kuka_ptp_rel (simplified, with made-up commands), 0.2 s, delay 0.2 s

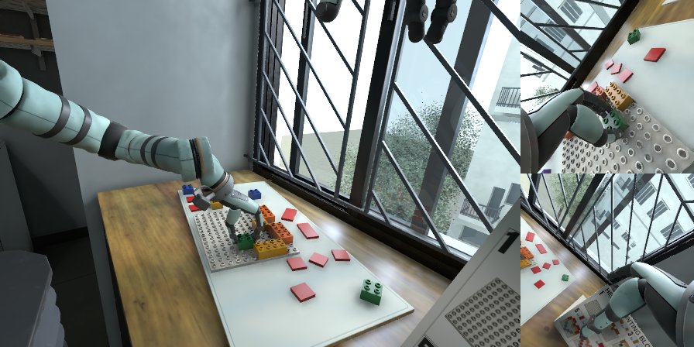R joints 128 79 -79 118 -119 102 -143, 470 -171 403, 0 0 -100, 100 0 0, 81, tips 13 -10 103, 18 89 104, 3 90 105. L joints 53 47 -53 114 56 -92 89, 513 122 39, 0 1 -100, -99 16 0, 25, tips 13 -21 104, 21 -59 105, 6 -59 105. Torso joints 188. Camera 296 -316 356, 47 82 -33, 88 -48 5

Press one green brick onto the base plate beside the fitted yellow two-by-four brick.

L: PTP_REL {A1 -0.04, A2 -0.75, A3 -0.06, A4 0.22, A5 -0.04, A6 -2.08, A7 2.41}
L: GRIP(10.4)
